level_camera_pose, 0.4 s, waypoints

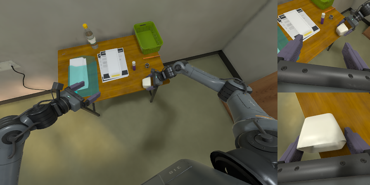R 73 791 385, -64 77 -1, -1 0 100, 94. L -240 504 212, 46 53 71, 84 0 -54, 94. Base. Camera 1574, 0 93 36, 100 0 0
R518698346436577499499500600094 L440626303546553571584500446094 B500500500

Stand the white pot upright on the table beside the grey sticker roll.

R518698346436577500500500600089
